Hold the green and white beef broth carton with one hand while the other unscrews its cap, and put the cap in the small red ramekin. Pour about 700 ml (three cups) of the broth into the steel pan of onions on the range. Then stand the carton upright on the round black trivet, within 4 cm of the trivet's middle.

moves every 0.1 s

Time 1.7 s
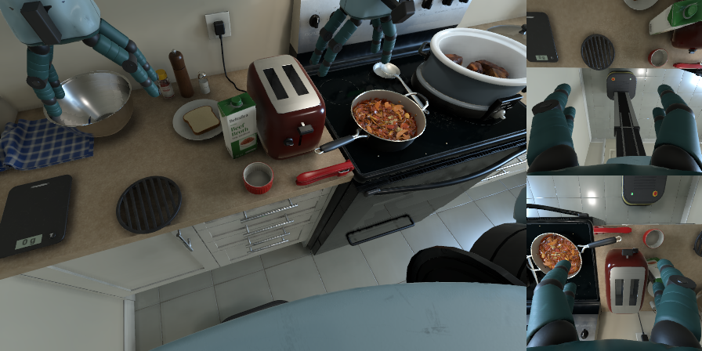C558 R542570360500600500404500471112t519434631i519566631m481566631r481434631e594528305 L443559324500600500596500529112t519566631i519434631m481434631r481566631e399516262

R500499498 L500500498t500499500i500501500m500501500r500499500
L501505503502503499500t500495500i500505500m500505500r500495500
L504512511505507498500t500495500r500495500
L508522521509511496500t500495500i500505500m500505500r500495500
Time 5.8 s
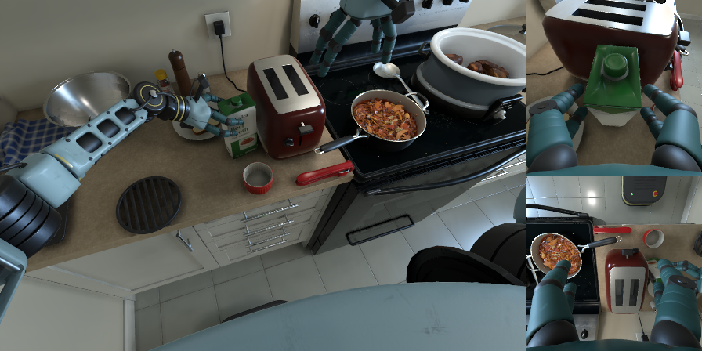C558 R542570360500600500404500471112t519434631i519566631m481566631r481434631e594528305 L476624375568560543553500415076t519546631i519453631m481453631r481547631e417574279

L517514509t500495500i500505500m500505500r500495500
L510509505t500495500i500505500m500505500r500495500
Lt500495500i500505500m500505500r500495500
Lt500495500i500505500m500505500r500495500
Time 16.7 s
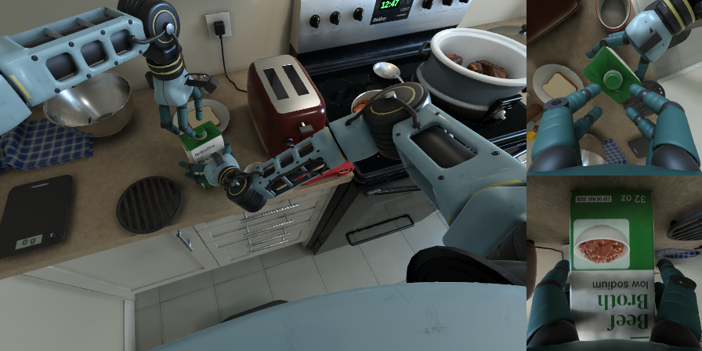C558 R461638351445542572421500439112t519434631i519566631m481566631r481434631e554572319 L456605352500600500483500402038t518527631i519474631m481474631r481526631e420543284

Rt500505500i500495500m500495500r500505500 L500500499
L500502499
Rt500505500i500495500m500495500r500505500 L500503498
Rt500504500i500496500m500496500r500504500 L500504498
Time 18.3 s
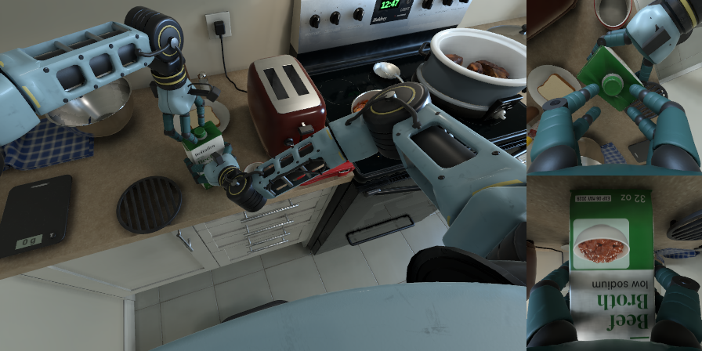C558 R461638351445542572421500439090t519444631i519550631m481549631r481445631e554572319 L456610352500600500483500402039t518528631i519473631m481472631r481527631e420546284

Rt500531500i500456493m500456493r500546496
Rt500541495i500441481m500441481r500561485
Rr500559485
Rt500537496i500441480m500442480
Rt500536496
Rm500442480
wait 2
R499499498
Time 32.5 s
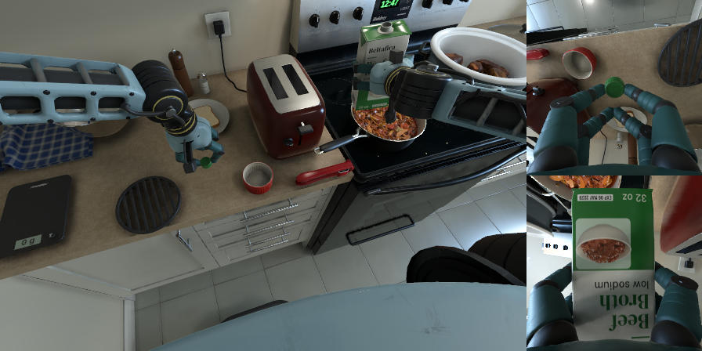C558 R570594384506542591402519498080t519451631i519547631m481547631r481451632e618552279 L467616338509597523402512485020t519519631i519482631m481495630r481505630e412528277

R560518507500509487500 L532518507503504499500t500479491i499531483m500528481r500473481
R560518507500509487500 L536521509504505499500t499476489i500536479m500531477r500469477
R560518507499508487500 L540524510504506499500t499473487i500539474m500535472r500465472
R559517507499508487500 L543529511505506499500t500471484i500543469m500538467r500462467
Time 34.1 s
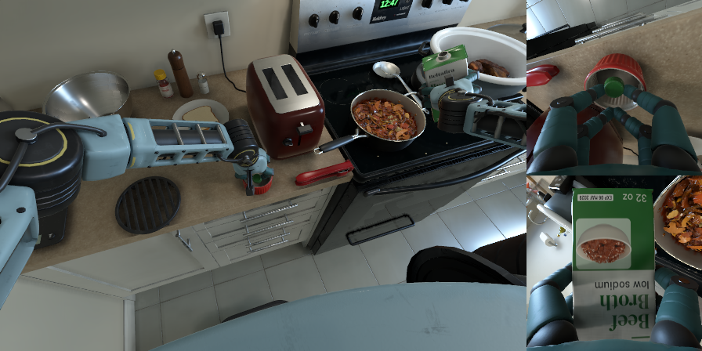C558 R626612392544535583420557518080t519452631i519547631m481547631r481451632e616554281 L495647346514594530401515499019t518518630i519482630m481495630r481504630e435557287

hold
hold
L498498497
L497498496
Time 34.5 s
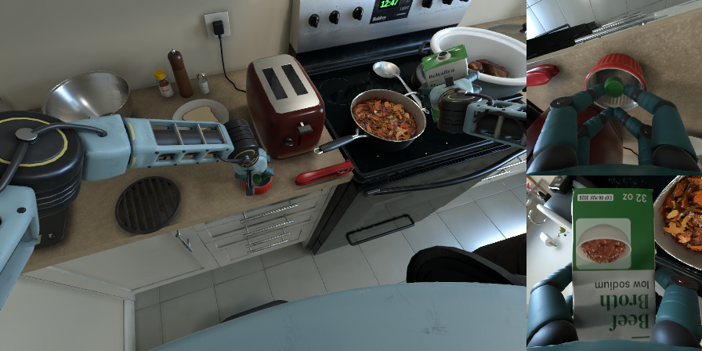C558 R626612392544535583420557518080t519452631i519547631m481547631r481451632e616554281 L495647346514594530401515499020t519518631i519482630m481495630r481505630e435557287

hold
L498498497
hold
hold
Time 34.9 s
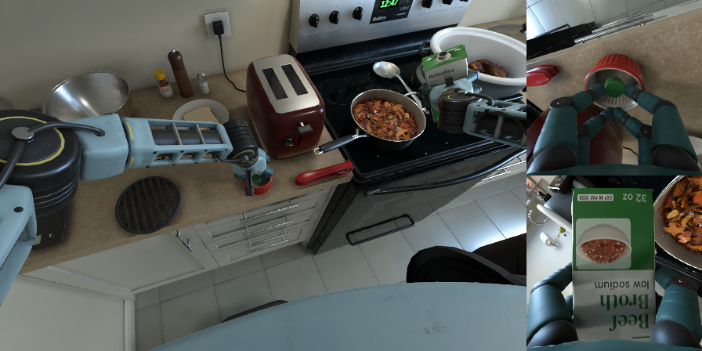C558 R626612392544535583420557518080t519452631i519547631m481547631r481451632e616554281 L494647346514594530401515499020t519518631i519482630m481495630r481505630e434556287

R501500497500500497500 Lt500487496i500521491m500518490r500482490
R503504496499500494500 Lt500495498i500509497m500508496r500492496
R505509496498500491500 Lt500501500i500499500m500499500r500501500
R506511496497500489500 Lt500503500i500497500m500497500r500503500
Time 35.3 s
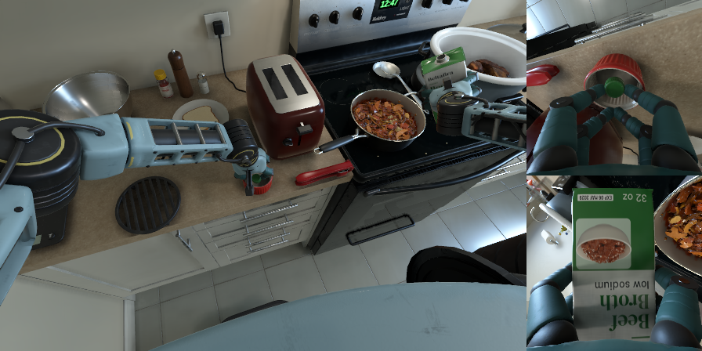C558 R627614392546534582423561518080t519452631i519547631m481547631r481451632e616554282 L494647346514594530401515499022t519520631i519481631m481494630r481506630e434556287

R506512496497500488500 Lt500504500i500496500m500496500r500504500
R506513495497500487500 Lt500509500i500491500m500484500r500516500
R506512495497500487500 Lt500506500i500493500m500484501r500516501
R506510495497500487500 Lt500501500i500498500
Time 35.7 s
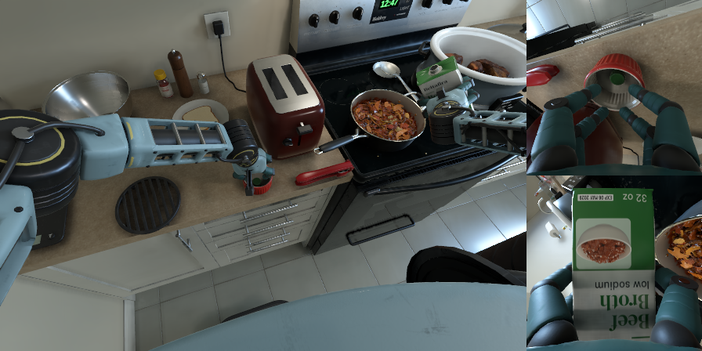C558 R630620391550530581432572515080t519452631i519547631m481547631r481451632e614555286 L494647346514594530401515499037t519527631i519474631m481481631r481518631e434556287

R506505495498500487500 Lt500498500r500506500
R505501495498500488500e495507507 Li500502500m500497500r500503500
R504497496498500488500e496506506
R504496496497500488500e497506504 L498496497
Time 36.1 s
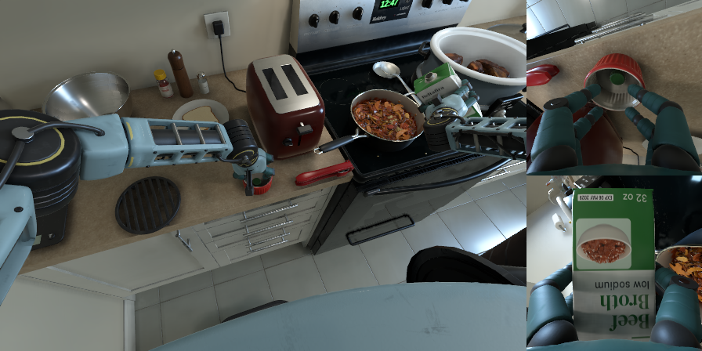C558 R632622391554524581443581513080t519452631i519547631m481547631r481452632e612557289 L494647346514594530401515499034t519525631i519475631m481476631r481524631e434556287

R504496496497500489500e497504504 L498484497
R504496496498501490500e496503506 L495468496
R503495496498500491500 L490451494
R502495496498500491500 L483440491499500501500
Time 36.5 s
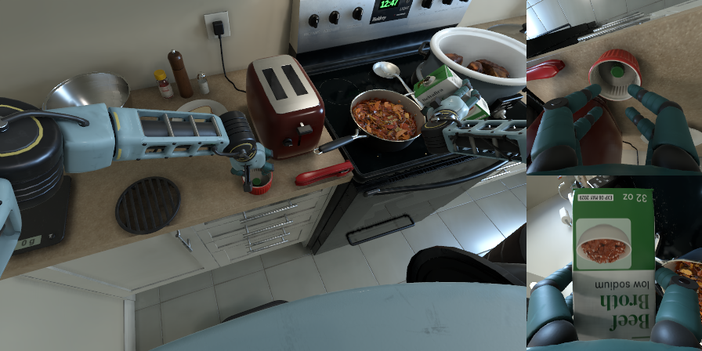C558 R634622390557520580454588511080t519452631i519547631m481547631r481452632e611558290 L493639345514594531401515499034t519525631i519475631m481475631r481524631e431550287

R501495497498500491500 L475436488498500501500
R501496497498500491500 L468437484497500501500
R501497497498500491500 L461442481496500501500
R502497496498500491500 L455447478496500502500
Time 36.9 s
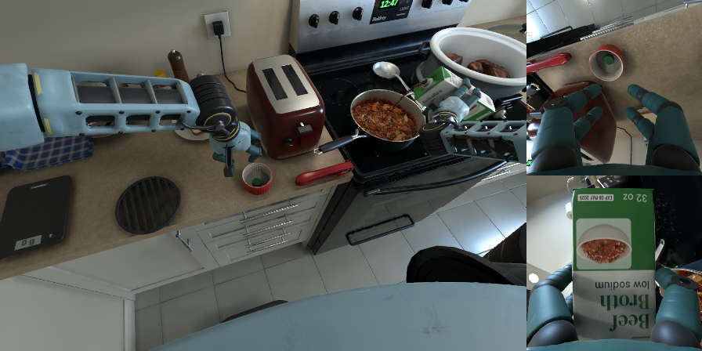C558 R635621390559516579463593508080t519452631i519547631m481547631r481452632e611559291 L484619342513595529401514499034t519525631i519475631m481475631r481524631e419537283

R501498497498500491500 L450452476495500502500
R501497497498500491500 L447457474495499502500
R501497497498500491500 L444461473494499502500
R501497497498500491500 L441465472494499502500
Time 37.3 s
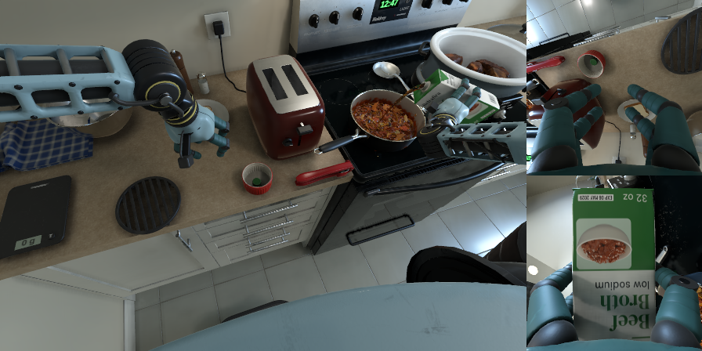C558 R636622390560512579473596506080t519452631i519547631m481547631r481452632e610560292 L467604334511596525401512497034t519525631i519475631m481475631r481524631e404529273

R500497497499500492500 L440469471494500503500e463487463
R500497497499500493500e497506503 L438471470494500503500
L438474470494500503500
R500496497499500497500 L437477469494500503500
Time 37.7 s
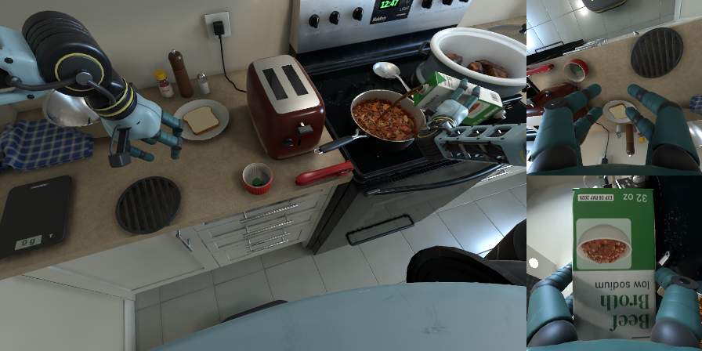C558 R637622390561508579481598504080t519452631i519547631m481547631r481452632e609561293 L448594325508598519400509497034t519525631i519475631m481475631r481525631e391525259

L436480469494499503500
R499496497499500498500 L435481469494499503500
R499496498500500498500 L435483469493499502500
R499496498500500498500 L435484469493500503500
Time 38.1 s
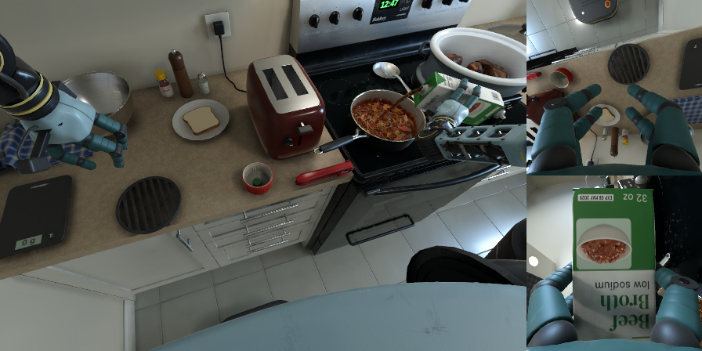C558 R637622390561508579483598503080t519452631i519547631m481547631r481452632e609561293 L427587316505599513400506496034t519525631i519475631m481475631r481525631e381528244

R499496498500500498500 L434486469494500503500e485509461
L434487469494500503500
R499497497500500498500 L435488469494499503500
R499496497500500498500 L437489469494499503500
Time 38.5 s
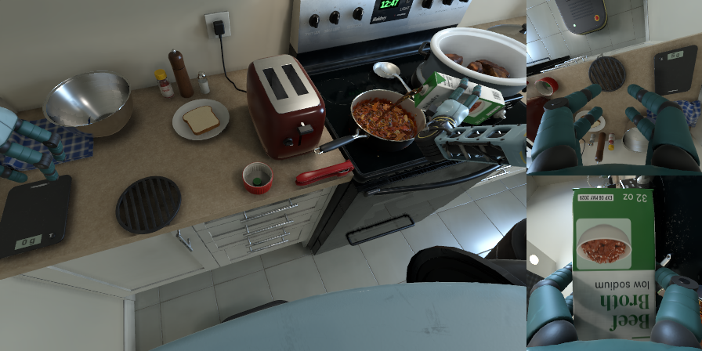C558 R637621390561507579484599503080t519452631i519547631m481547631r481452632e609561293 L406582306503600507400503495034t519525631i519475631m481475631r481525631e376532230

L441492471494499503500
R499496498499500498500 L447494474495499502500
L457495479496500502500
R499497499499500498500 L466496483497500502500
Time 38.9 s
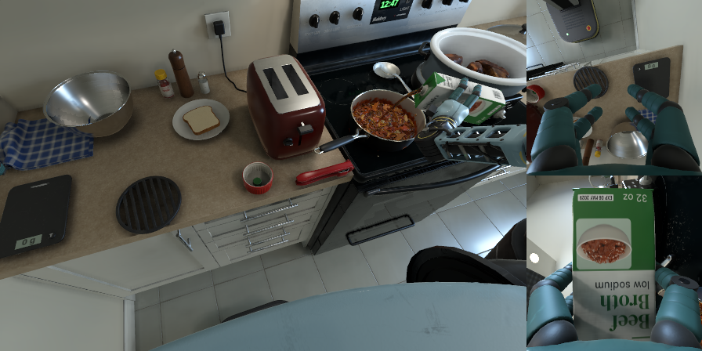C558 R638621390561506579486599503080t519452631i519547631m481547631r481452632e609561294 L390580299501600502400501494034t519525631i519475631m481475631r481525631e374536222

R499497498500500498500 L478498489
R499497498 L488499493498500501500
R499497498500500498500
hold
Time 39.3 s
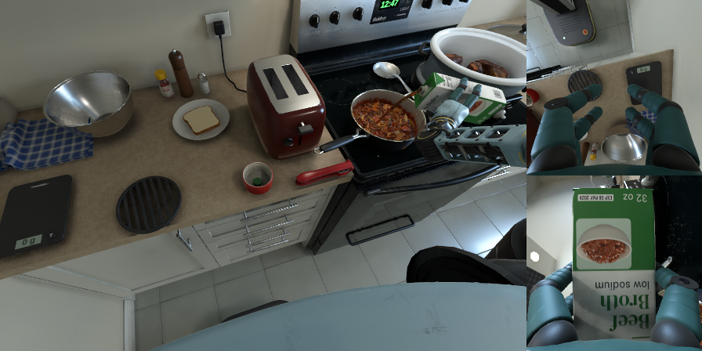C558 R638621390561505579488599502080t519452631i519547631m481547631r481452632e609561294 L383579296500600500400500495034t519525631i519475631m481475631r481525631e374537220

R499497498500500498500
hold
R499496498500500498500
hold
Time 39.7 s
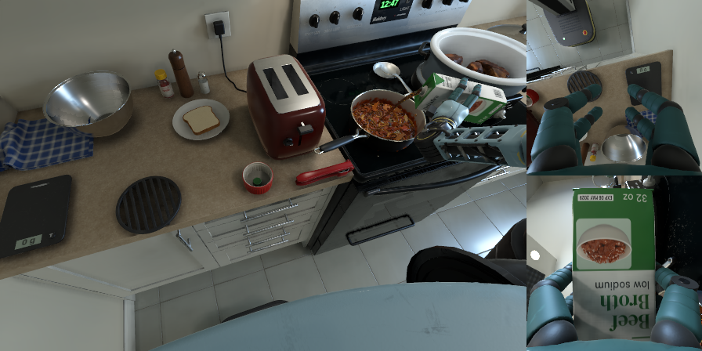C558 R638621390561504579490599502080t519452631i519547631m481547631r481452632e609562294 L383579296500600499400500494034t519525631i519475631m481475631r481525631e374537220

R499496498499500498500
hold
R499497498500500498500
R499497498500500498500
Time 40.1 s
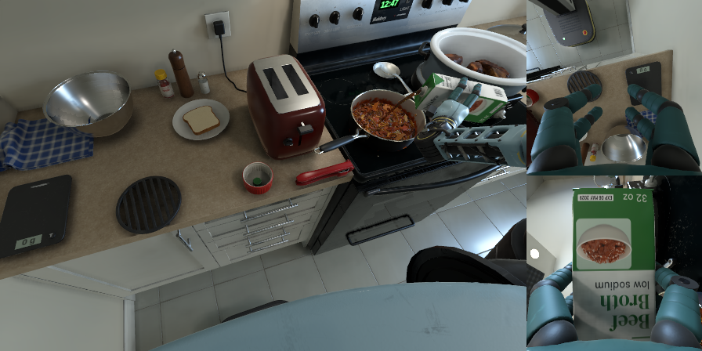C558 R638621390561504579492600501080t519452631i519547631m481547631r481452632e609562294 L383579296500600499400500494034t519525631i519475631m481475631r481525631e374537220

R499497498500500498500
R499496498500500498500
hold
hold
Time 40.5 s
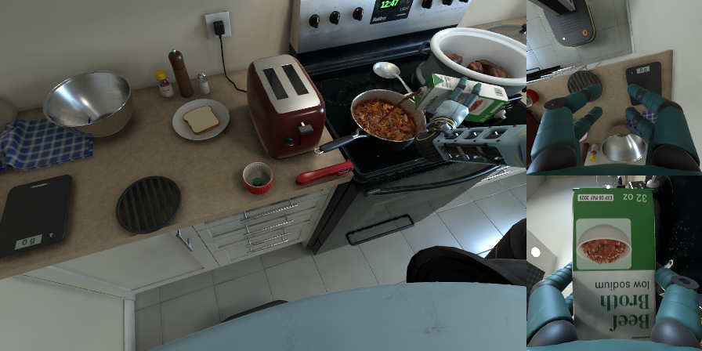C558 R638620390561503579494600501080t519452631i519547631m481547631r481452632e609562294 L383579296500600499400500494034t519525631i519475631m481475631r481525631e374537220

hold
hold
hold
hold
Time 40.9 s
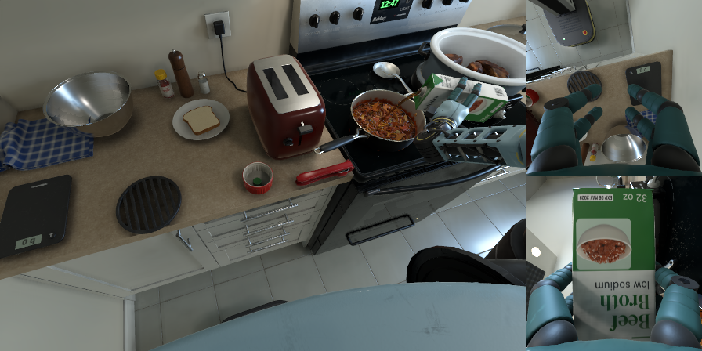C558 R638620390561503579494600501080t519452631i519547631m481547631r481452632e609562294 L383579296500600499400500494034t519525631i519475631m481475631r481525631e374537221

L499501498
hold
hold
hold
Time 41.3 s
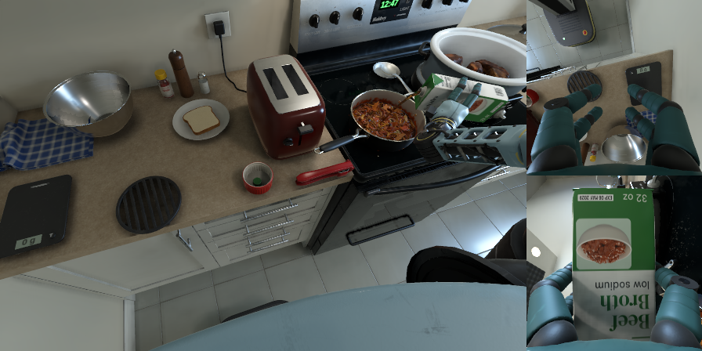C558 R638620390561503579494600501080t519452631i519547631m481547631r481452632e609562294 L383580296500600499400500494034t519525631i519475631m481475631r481525631e374537221

hold
R499497498500500499500
hold
R499497498500500498500
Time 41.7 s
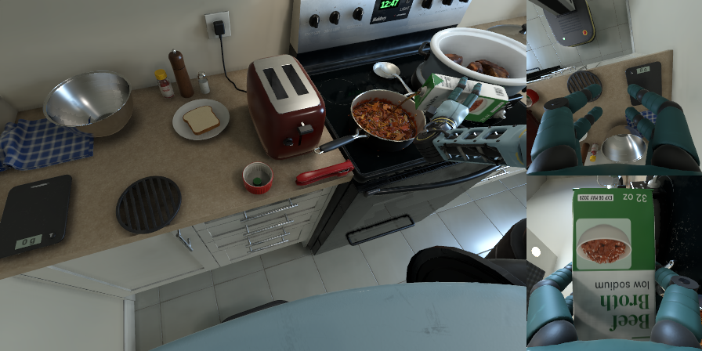C558 R638620390561503579494600501080t519452631i519547631m481547631r481452632e609562295 L383580296500600499400500495034t519525631i519475631m481475631r481525631e374537221

hold
R499497498499500498500
R499497498499500498500
hold
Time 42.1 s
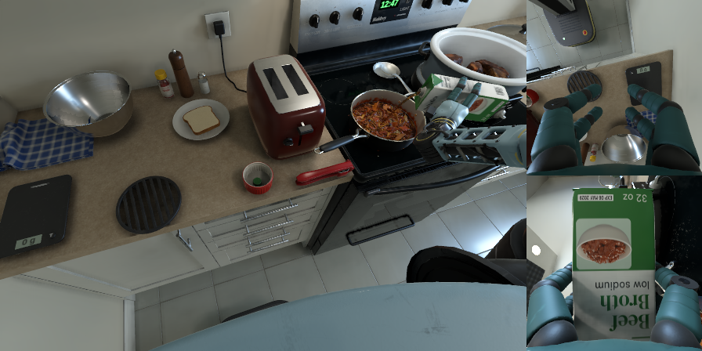C558 R638620390561502579496600500080t519452631i519547631m481547631r481452632e608562295 L383580296500600499400500494034t519525631i519475631m481475631r481525631e374537221

R499497498500500498500
R499497498500500498500
R499497498500500498500
R499497498500500498500
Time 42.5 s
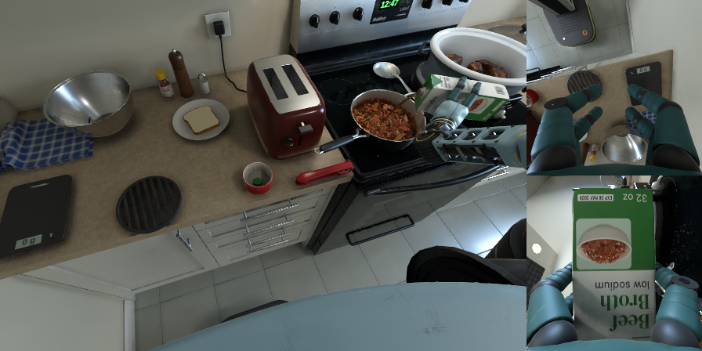C558 R638620390561501579498600500080t519452631i519547631m481547631r481452632e608562295 L383580296500600499400500494034t519525631i519475631m481475631r481525631e374537221

R499497498500500498500
R499497498500500498500
R499497498500500498500
R499497498499500498500
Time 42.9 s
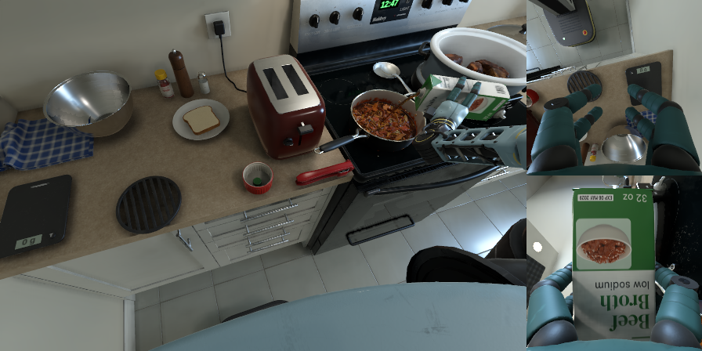C558 R638620390561500579501600500080t519452631i519547631m481547631r481452632e608563295 L383580296500600499400500494034t519525631i519475631m481475631r481525631e374537221

R499497498499500497500
hold
R499497498500500497500
hold
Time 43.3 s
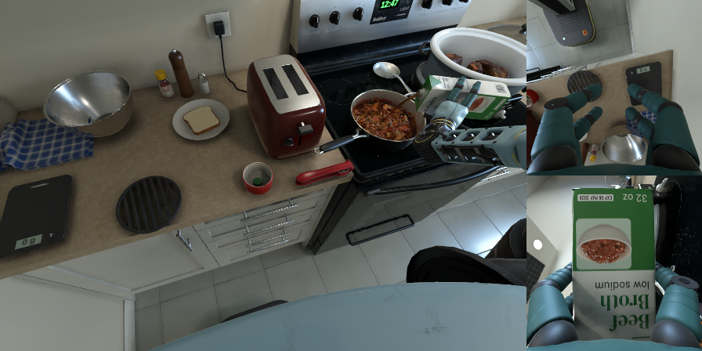C558 R638620390561499579503600499080t519452631i519547631m481547631r481452632e608563295 L383580296500600499400500494034t519525631i519475631m481475631r481525631e374537221

R499497498500500498500
R499497498500500498500
R499497498499500497500
hold
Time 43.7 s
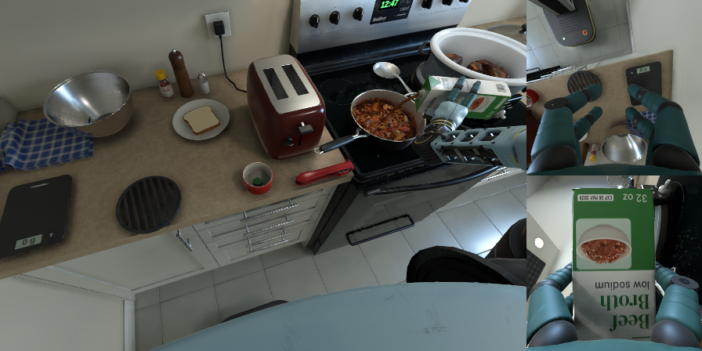C558 R638620390561498579506600498080t519452631i519547631m481547631r481452632e608563296 L383580296500600499400500494034t519525631i519475631m481475631r481525631e374537221

R499497499500500498500
R499497499500500498500
R498497499500500497500
hold
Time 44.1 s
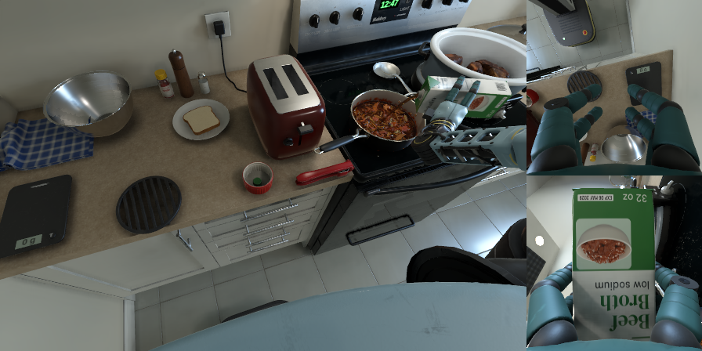C558 R638619390561496579509600498080t519452631i519547631m481547631r481452632e607563296 L383580296500600499400500494034t519525631i519475631m481475631r481525631e374537221

R499497498500500497500
hold
R499497498499500497500
hold
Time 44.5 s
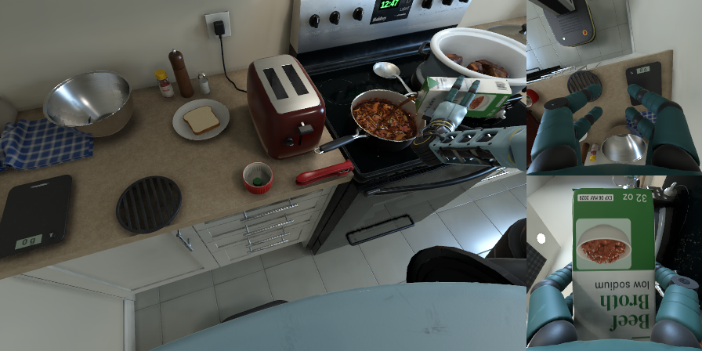C558 R638619390561495579512599497080t519452631i519547631m481547631r481452632e607564296 L383580296500600499400500494034t519525631i519475631m481475631r481525631e374537221

R499497498499500497500
hold
R499497498500500497500
hold
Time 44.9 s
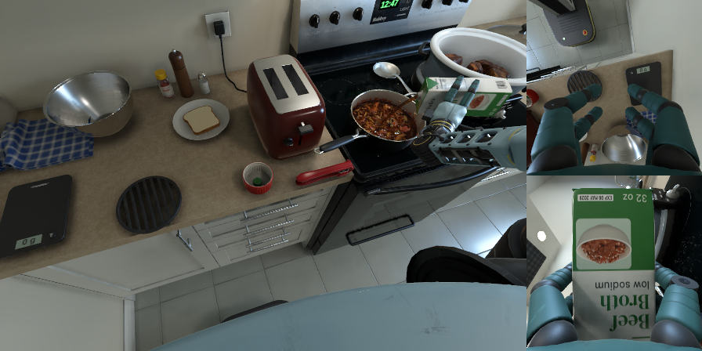C558 R638619390561494579515599496080t519452631i519547631m481547631r481452632e607564296 L383580296500600499400500494034t519525631i519475631m481475631r481525631e374537221

R498497499500500497500
hold
R499497499499500497500
hold
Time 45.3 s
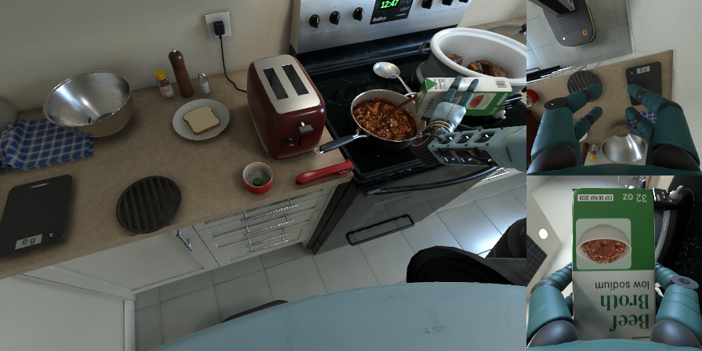C558 R638619390561493579518598496080t519452631i519547631m481547631r481452632e606564297 L383580296500600499400500494034t519525631i519475631m481475631r481525631e374537221

R499497498499500497500
hold
R499498498500500497500
R499498499
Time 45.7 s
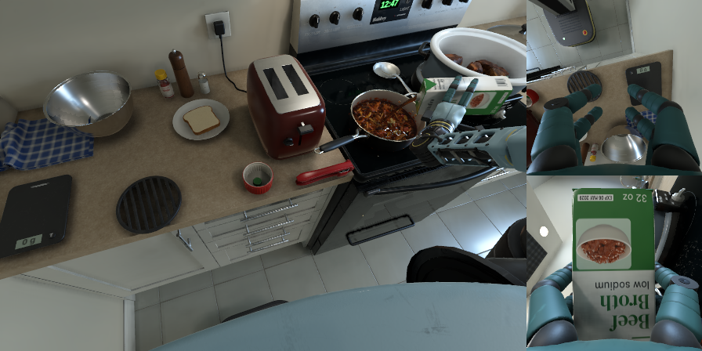C558 R637619390560492579520598495080t519452631i519547631m481547631r481452632e606564297 L383580296500600499400500494034t519525631i519475631m481475631r481525631e374537221

R499498499500500497500
R498497499
R499497498499500497500
R499496498
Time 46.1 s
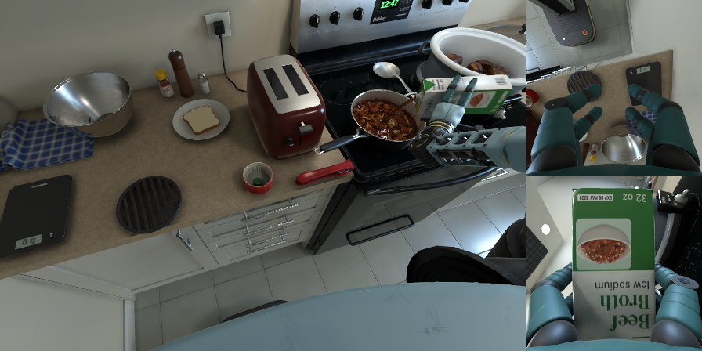C558 R637618390560490579523597494080t519452631i519547631m481547631r481452632e606565297 L383580296500600499400500494034t519525631i519475631m481475631r481525631e374537221

R499496498499500497500
R499496499
R499496499500500497500
R499496499
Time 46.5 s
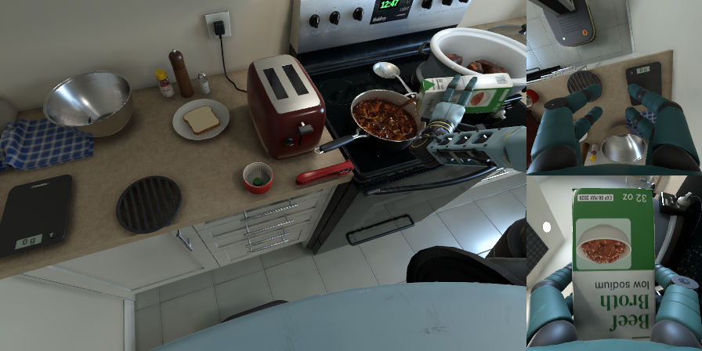C558 R637618390560489579526596493080t519452631i519547631m481547631r481452632e606564297 L383580296500600499400500494034t519525631i519475631m481475631r481525631e374537221

R498496498500500497500
R499496498
R499496498499500497500
R499496499
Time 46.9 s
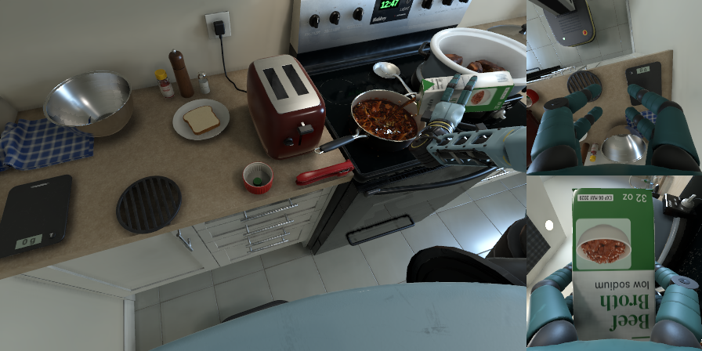C558 R637617390560487579529595493080t519452631i519547631m481547631r481452632e606564297 L383580296500600499400500494034t519525631i519475631m481475631r481525631e374537221

hold
R499498499
hold
hold
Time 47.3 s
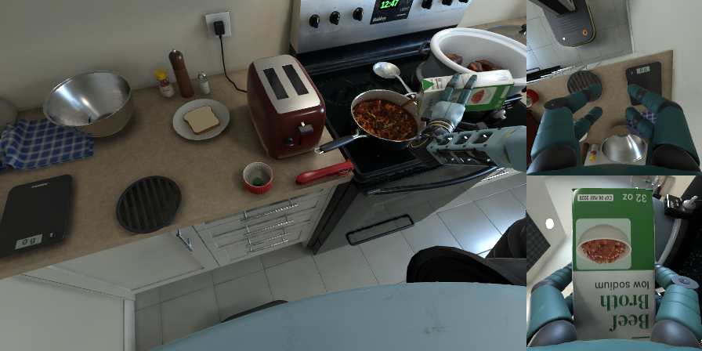C558 R637616390559487579531595492080t519452631i519547631m481547631r481452632e606564297 L383580296500600499400500494034t519525631i519475631m481475631r481525631e374537221

hold
hold
hold
hold
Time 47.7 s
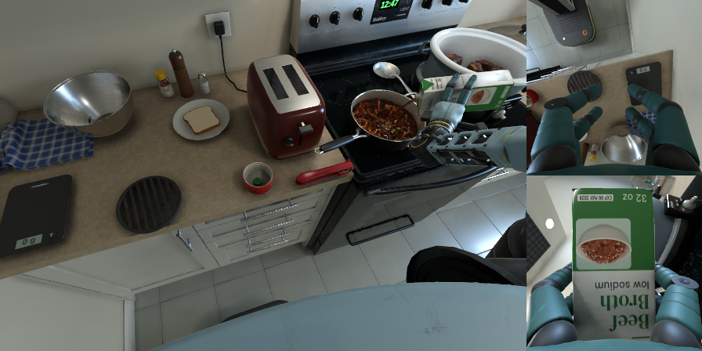C558 R637617390559487579531595492079t519452631i519547631m481547631r481452632e606564297 L383580296500600499400500494034t519525631i519475631m481475631r481525631e374537221

hold
hold
hold
hold
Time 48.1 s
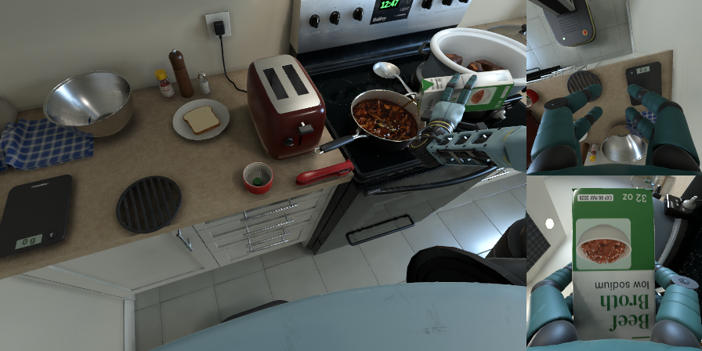C558 R637617390559487579531595492079t519452631i519547631m481547631r481452632e606564297 L383580296500600499400500494034t519525631i519475631m481475631r481525631e374537221

hold
hold
hold
hold
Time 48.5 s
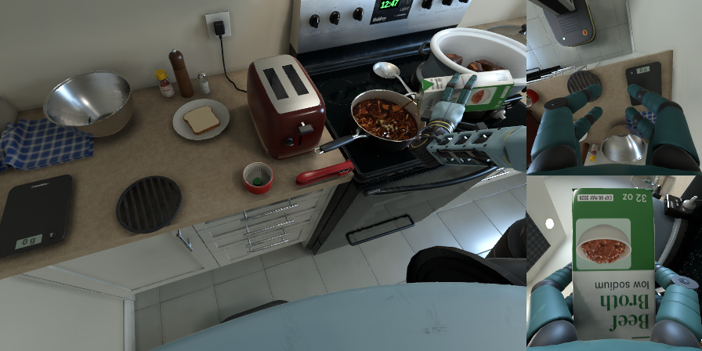C558 R637617390559487579531595492079t519452631i519547631m481547631r481452632e606564297 L383580296500600499400500494034t519525631i519475631m481475631r481525631e374537221

R501503498502500508500
R503507498504500516500
R503508497505500522500
R502505498506500524500
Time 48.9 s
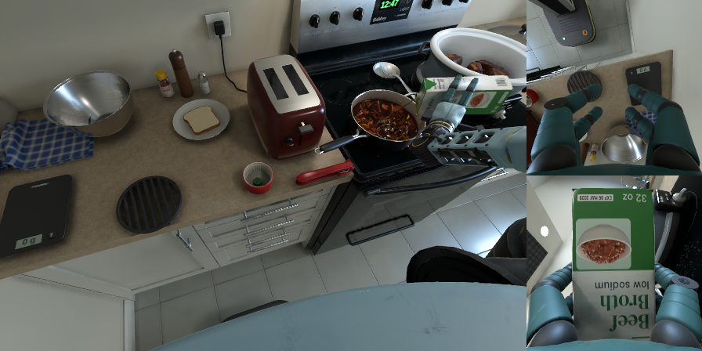C558 R638619390561493579517598496079t519452631i519547631m481547631r481452632e607564297 L383580296500600499400500494034t519525631i519475631m481475631r481525631e374537221

R501503498506501524500
R499503499506501524500
R497503499505500524500
R496502500505500525500
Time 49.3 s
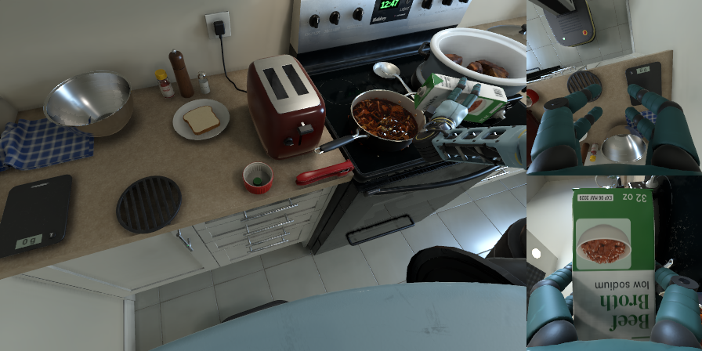C558 R638621390562505579489599503079t519452631i519547631m481547631r481452632e609562294 L383580296500600499400500494034t519525631i519475631m481475631r481525631e374537221

R495499500505500525500
R494498500506500524500
R492498500506500524500
R488497500506499523500
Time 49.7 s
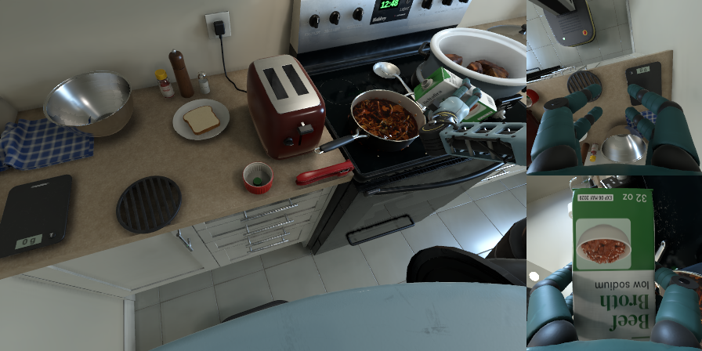C558 R636621391559517579461592509079t519452631i519547631m481547631r481452632e612560291 L383580296500600499400500494034t519525631i519475631m481475631r481525631e374537221

R478490500505498522500
R465481499504496521500
R453472498504494519500
R444467496503492518500
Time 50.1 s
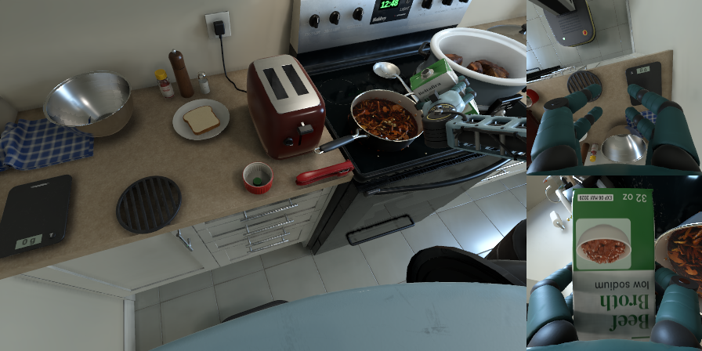C558 R626617391550527582439578512079t519452631i519547631m481547631r481452632e615557286 L383580296500600499400500494034t519525631i519475631m481475631r481525631e374537221

R439464496503491517500
R437464495503491517500
R436465494503491517500
R435467493502490517500
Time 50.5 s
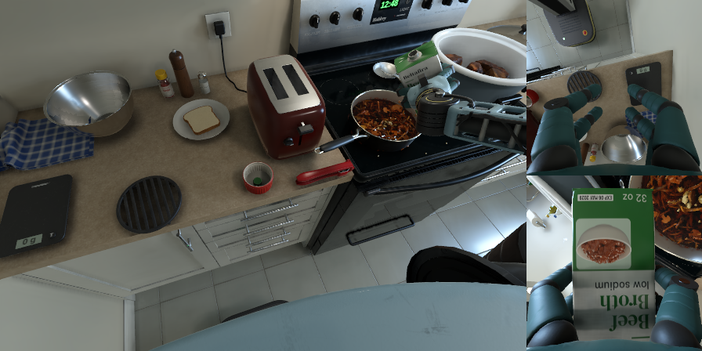C558 R605606390536533587423564508079t519452631i519547631m481547631r481452632e618554281 L383580296500600499400500494034t519525631i519475631m481475631r481525631e374537221

R434468492501490517500
R434470491501489517500
R434471490500489517500
R433473489500489517500
